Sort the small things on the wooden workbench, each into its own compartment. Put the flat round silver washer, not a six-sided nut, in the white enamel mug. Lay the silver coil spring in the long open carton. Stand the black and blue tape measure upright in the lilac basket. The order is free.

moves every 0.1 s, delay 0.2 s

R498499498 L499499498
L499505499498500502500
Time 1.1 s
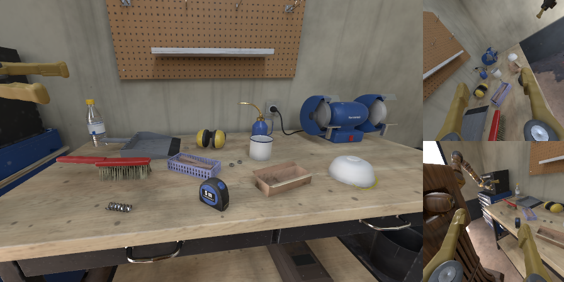C520 R565500275406507534534540585100e595434212 L434499328592507538534534412100e378432263

L500514500496499505496
L502526502492498509500
L504536503488497512497e506502527
L504542503485497515500e509501530
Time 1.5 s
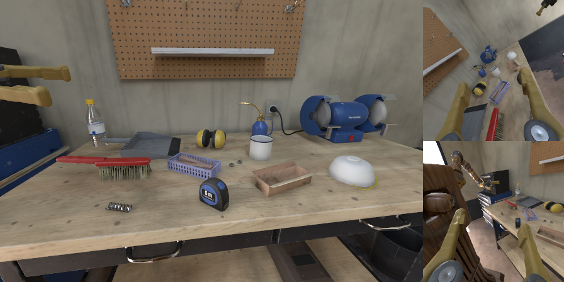C520 R565500275406507534534540585100e595434212 L435503329591513539533532411096e379432264

L504544502484497517500e510501531
L503544501484496517500e510502531
L502545500484495517500e509504531
L500545500484494517500e509506531
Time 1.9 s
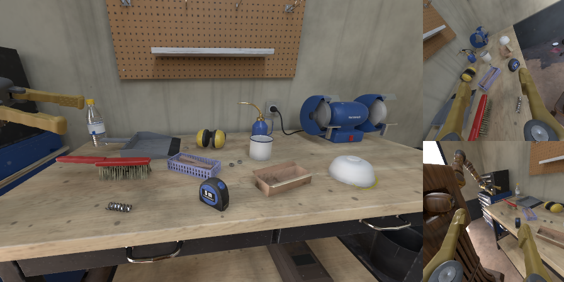C520 R565500275406507534534541585100e595434212 L437518330586536538532521408093e382431272

L499544499484493516500e509508530
L499541498484493516500
L498539497484492516500
L498537497484491516500
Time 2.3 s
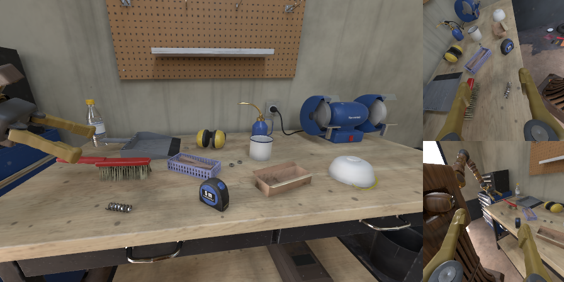C520 R565500275406507534534541585100e595434212 L437533331574558535536509407093e385432279

L498535497485489515500
L499533497486488514500
L500531497486487514500
L501529497487485513500
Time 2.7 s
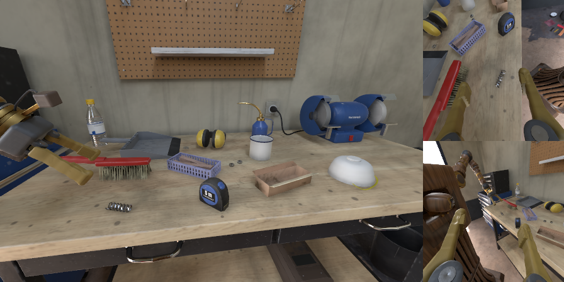C520 R565499275406507534534541585100e595434212 L437546331558576530547499412093e385435284

L503526498489483511500
L506522499490481509500
L508519501492480509500
L509516503494479508500
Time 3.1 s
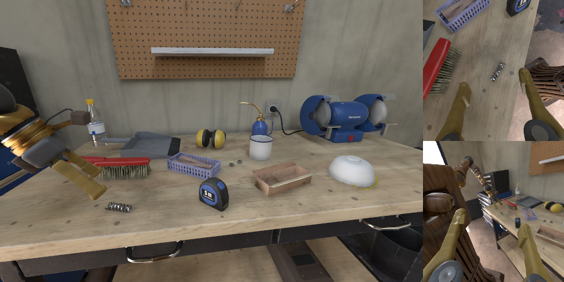C520 R565499275406507534534540585100e595434212 L439555331542586528563494423093e377448283

L510513505496478506500
L509510505498477505500
L509508504499477504500
L509507504500476503500
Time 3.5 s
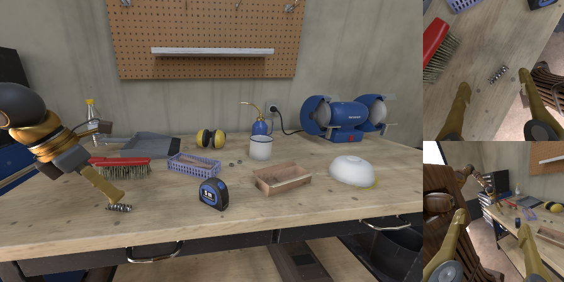C520 R565500275406507534534541585100e595434212 L442560333528591531581495442093e373460285

L508505504501476502500
L506504503502477502500
L504502502502479502500
L503502501502483502500
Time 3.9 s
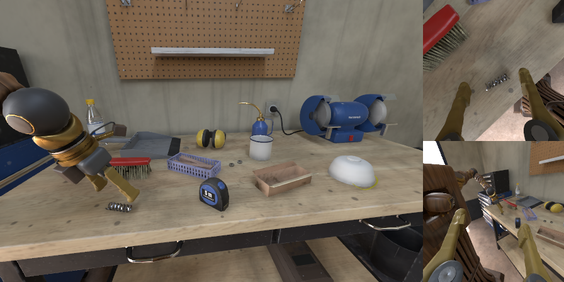C520 R565499275406507534534541585100e595434212 L446562334515592537594498467093e375469291

L502501501501487501500
L501501500501492501500
hold
hold
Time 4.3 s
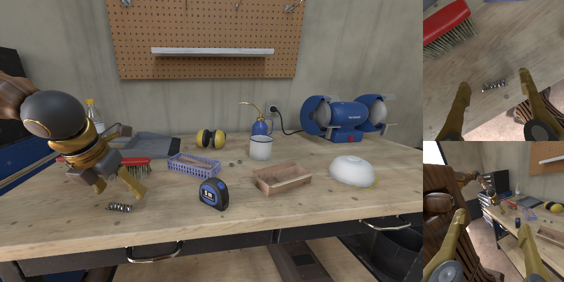C520 R565499275406507534534541585100e595434212 L447562335507591540599500483093e377474295

hold
hold
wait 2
L497500498
hold
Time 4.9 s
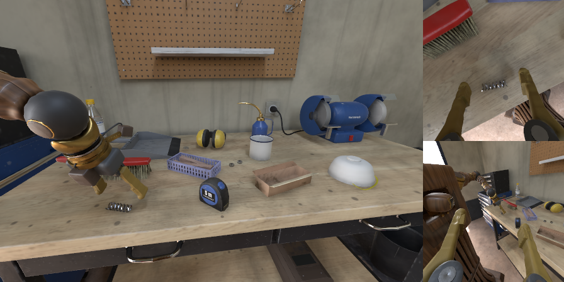C520 R565499275406507534534541585100e595434212 L447562335506591540599500484093e377474295

hold
L498500498
hold
hold
L498500499500500500495
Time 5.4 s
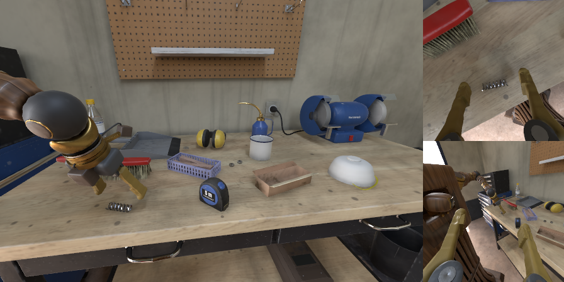C520 R565499275406507534534541585100e595434212 L447562335506591540599500484093e377474295

L498502499
L497503498
L497505498499500500500
L496506498
L496506498499500500500
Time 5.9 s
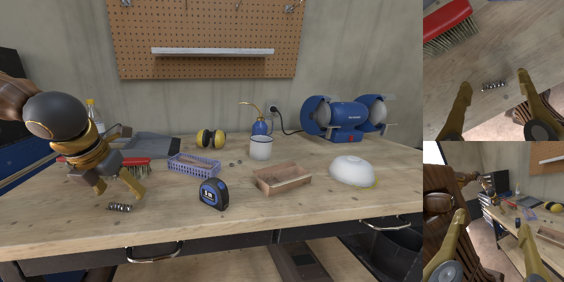C520 R565499275406507534534541585100e595434212 L447563335506591540599500484088e377474295

L496506497499500500500
L496506497499500500500
L497506497499500500500
L497506498499500500500
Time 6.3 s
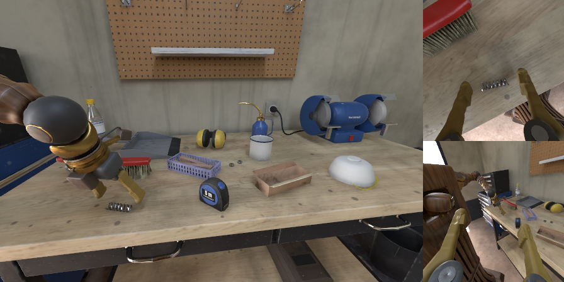C520 R565499275406507534534541585100e595434212 L446565334506592539599500484088e377474295

L497506498499500500500
L496506498499500500500
L496506497499500501500
L496506497499500501500
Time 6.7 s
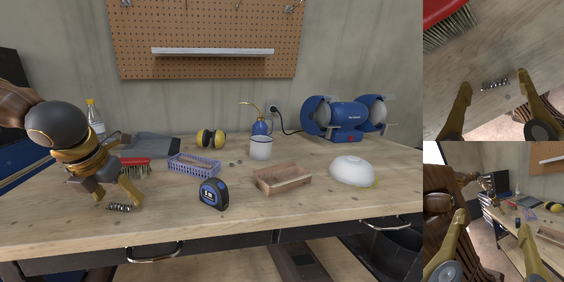C520 R565499275406507534534541585100e595434212 L445567334506593537599499484088e377475296

L496507497
L497507498499500500500
L497507498
L498506499
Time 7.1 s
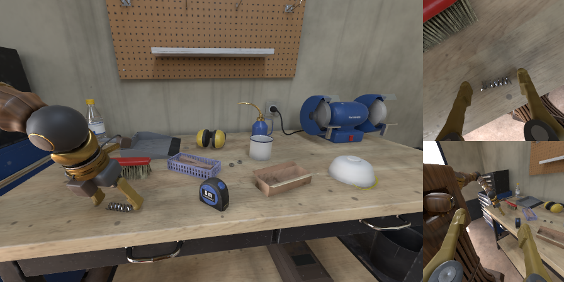C520 R565499275406507534534541585100e595434212 L444569334506593536599500484088e378476296

L499506499
L499507499
L499507499
L498507499
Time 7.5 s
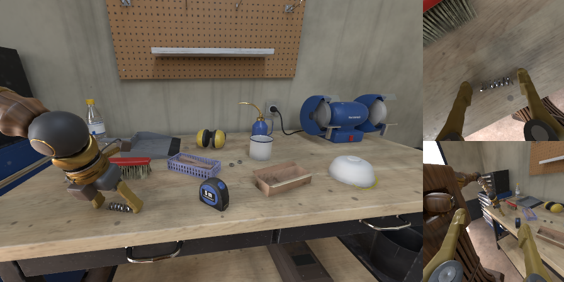C520 R565499275406507534534541585100e595434212 L444572334506593535599500484088e378477297

R498499498 L499499498
hold
hold
R499499498
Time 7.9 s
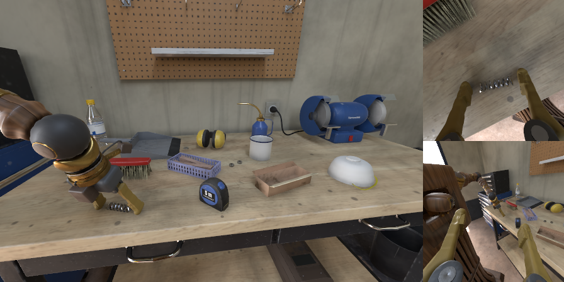C520 R565499275406507534534541585100e595434212 L444572334506593535599500484088e378477297

hold
L498500499
L498500500500500500468
hold
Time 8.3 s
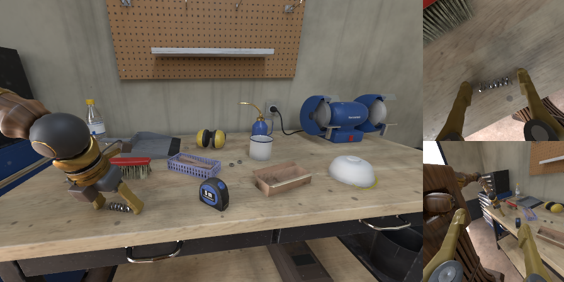C520 R565499275406507534534540585100e595434212 L445572333506593535599500484088e378477297

hold
hold
hold
hold
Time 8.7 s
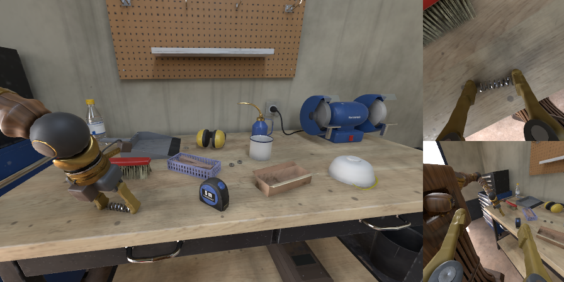C520 R565499275406507534534540585100e595434212 L444572334506593535599500484061e378477297

hold
hold
L500489499
L503477499501498500500
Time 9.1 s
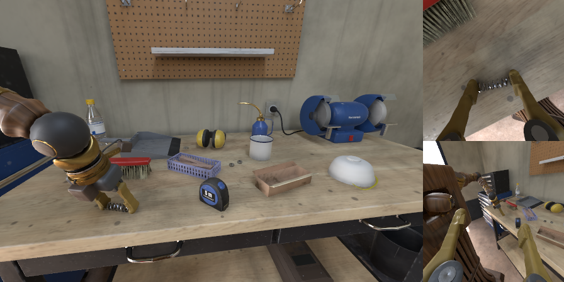C520 R565499275406507534534540585100e595434212 L444572334506594535599500484061e378477297

L507463501501497500500
L514456502501495500500
L524456505501494500500
L536462508502493500500
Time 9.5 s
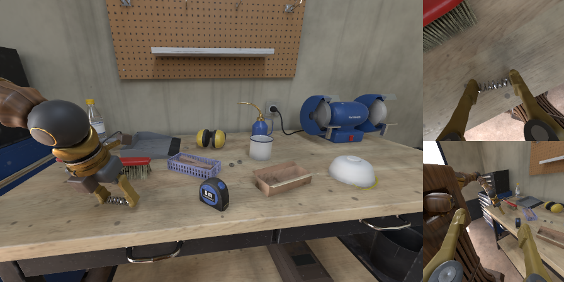C520 R565499275406507534534540585100e595434212 L446563334505593536599500486061e377475295

L547473511502492500500
L555482513502491501500
L559490513502491501500e568551554
L562493513502491500500
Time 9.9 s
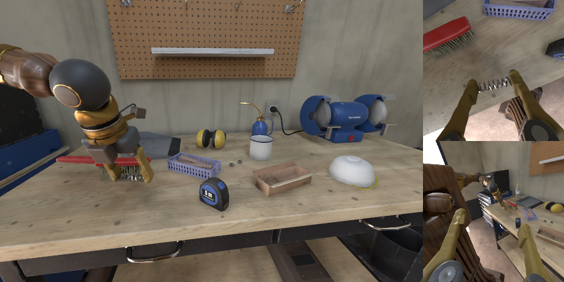C520 R565499275406507534534540585100e595434212 L459551337502593537600500495061e385483305

L562495513502491500500
L562496513503491500500
L562497513503491500500
L562498513503491500500e582524521
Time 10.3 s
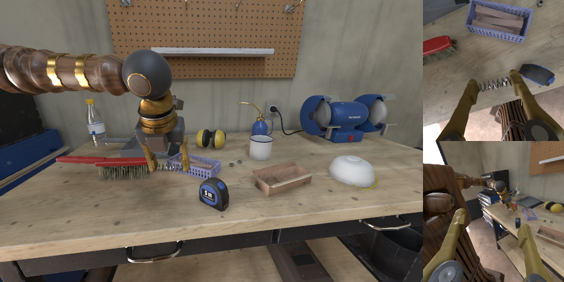C520 R565499275406507534534541585100e595434212 L481549343497592539600501506061e408496319

L562498513502491500500e581519515
L562498513502491499500e581515509
L562498513502491499500
L562499513503491499500
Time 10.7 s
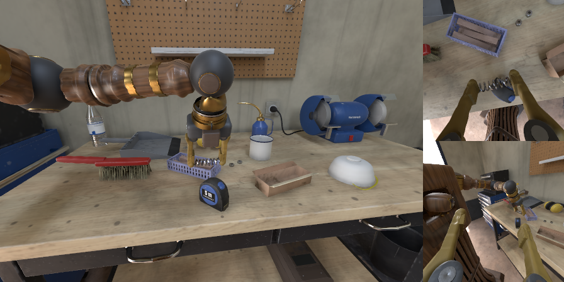C520 R565499275406507534534540585100e595434212 L502548348492591540598501517061e432502325

L561501512503492500500
L561503512503492500500
L560506512502492499500
L557510512502492499500
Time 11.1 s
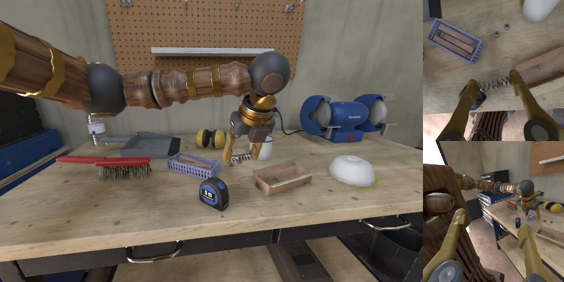C520 R565499275406507534534541585100e595434212 L524548353487590541596501528061e457503325

L548513510502493499500
L539516508502494499500
L527517505502496499500
L517516503502497499500
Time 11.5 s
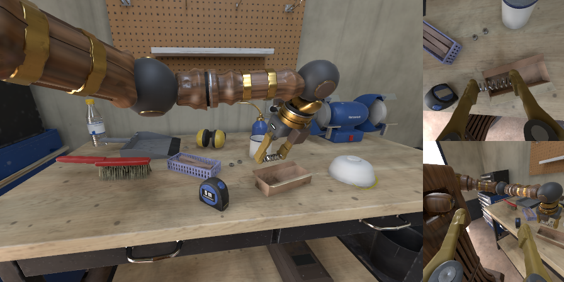C520 R565499275406507534534541585100e595434212 L543552358482590540593501538061e478501318

L507511500
hold
hold
hold
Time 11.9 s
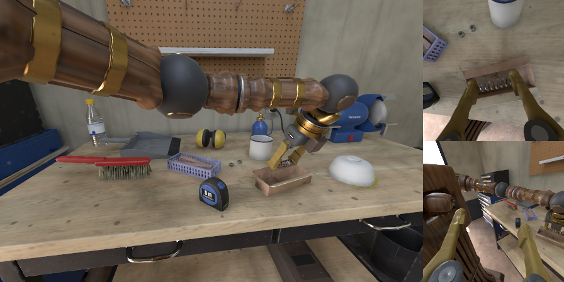C520 R565499275406507534534540585100e595434212 L550557359481589541591500541061e485502314

hold
hold
L499498496
L499499496
L502505495500502500500
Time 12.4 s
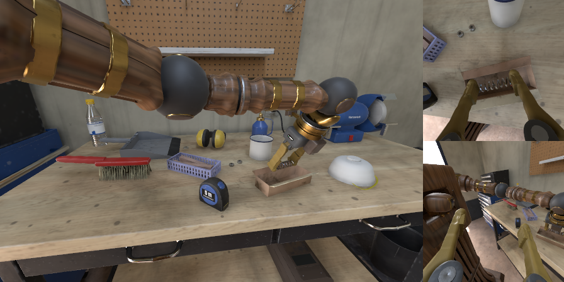C520 R565499275406507534534541585100e595434212 L550558360481589541591500542061e485502314

L505513494500503499500
L505520493
L502523494
L500521494
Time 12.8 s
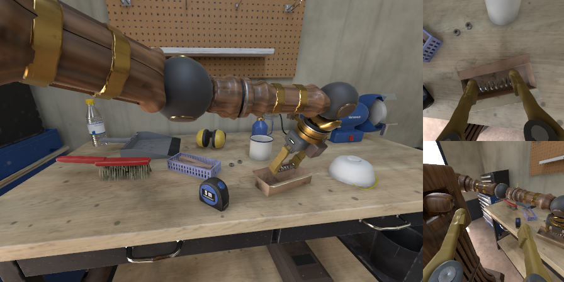C520 R565499275406507534534541585100e595434212 L552562359482589542592500540061e487503312

L499516494
L499508493
L499502493500502499515
L500498492
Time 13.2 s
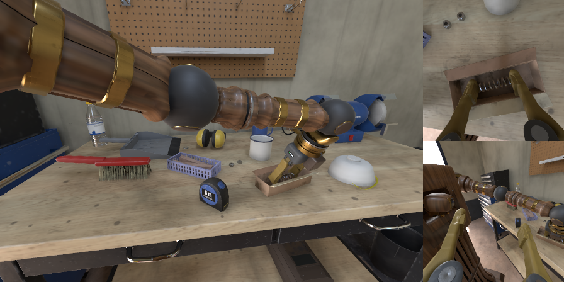C520 R565499275406507534534541585100e595434212 L552569360481589542591500541061e489506310

hold
hold
hold
hold
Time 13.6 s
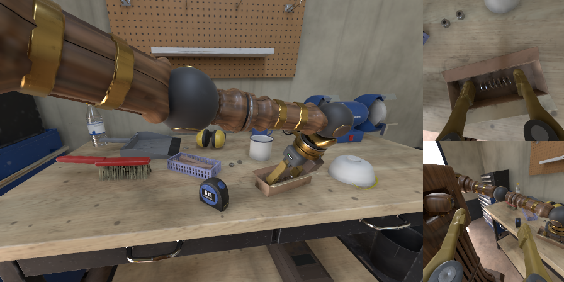C520 R565499275406507534534541585100e595434212 L552569360481589542592500540076e489506310

hold
L501495492
L502495492
L502494491
L502495491
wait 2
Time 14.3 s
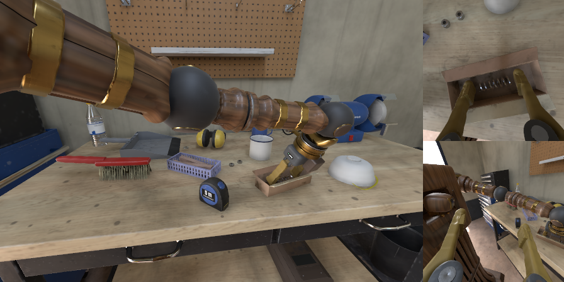C520 R565499275406507534534541585100e595434212 L552569360481589542591500540076e489506310

L501485491
L500473490
L497461490
L493457488500503499504
L486464486502509499500e485496512
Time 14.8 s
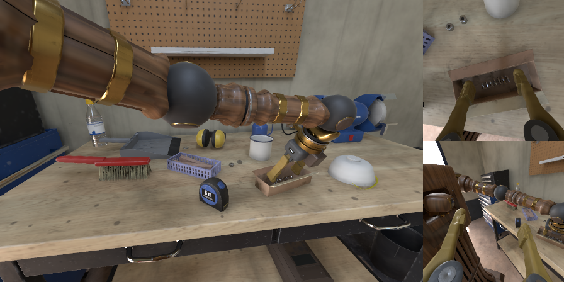C520 R565499275406507534534541585100e595434212 L551563359482589542592500540076e487503312

L479476485504516499506
L470488484505520500500
L463494486506521500503
L461497485506522500500
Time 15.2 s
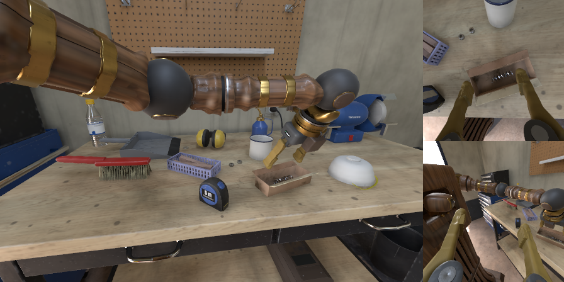C520 R565499275406507534534541585100e595434212 L546553355490587548597497526083e474503320

L460498484506522500503
L461498483506522500500
L461498483506522500503
L461498484506522500500
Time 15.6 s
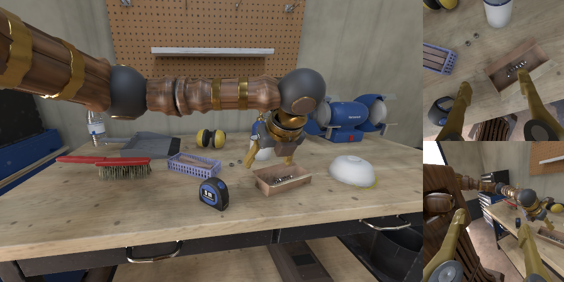C520 R565499275406507534534541585100e595434212 L533551350504583555600495500089e453504325

L461497484506522500503
L461497484506522500500
L461497483505522500503e448496494
L462498483505522500500e449494491
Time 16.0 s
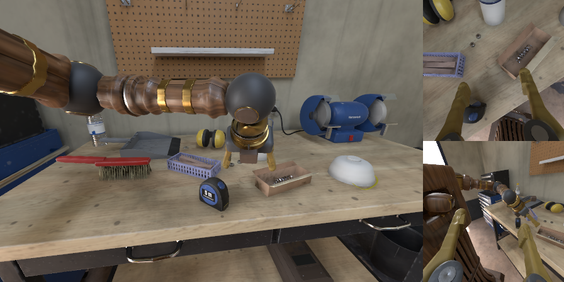C520 R565499275406507534534541585100e595434212 L520551345520579558596496473095e433502326

L464498484506521500500
L467500485505519500500
L470502486504516499500
L473504488503511499500
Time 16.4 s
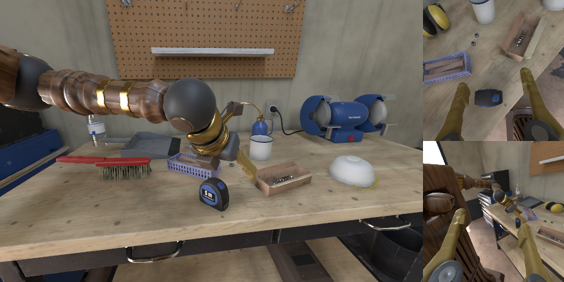C520 R565499275406507534534541585100e595434212 L508550340534575557586498450098e414499321

L477506490502507500500
L485505493501504500500
hold
hold
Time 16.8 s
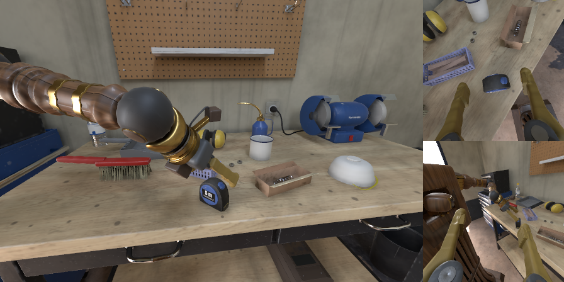C520 R565499275406507534534540585100e595434212 L500552336541573555580499441098e403495317

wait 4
L498500499
hold
hold
hold
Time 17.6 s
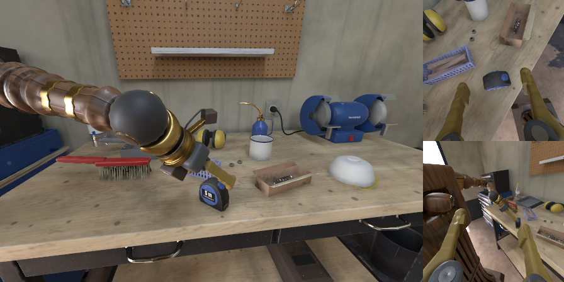C520 R565499275406507534534541585100e595434212 L500552336541573554580499440098e402495316

hold
L501510501
L504521504501499500500
L506531507
L507535508501499500500
